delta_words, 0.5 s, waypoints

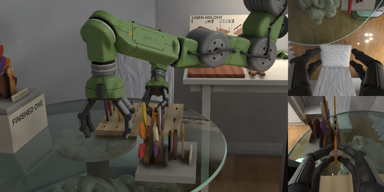R 21 525 1351, -13 61 -78, -99 0 16, 5, tips 18 -11 147, 18 11 147, -18 11 147, -18 -11 147. L -105 392 888, 0 100 0, 99 0 -15, 79, tips 18 48 147, 18 -47 147, -18 -47 147, -18 47 147. Base. Camera 651, -1 32 95, 100 3 0

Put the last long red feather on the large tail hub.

R right 4 up 9 away 26 open 14t500493500i500507500m500507500r500494500 L right 0 open 1t500499500i500499500m500500500r500500500 B500500500
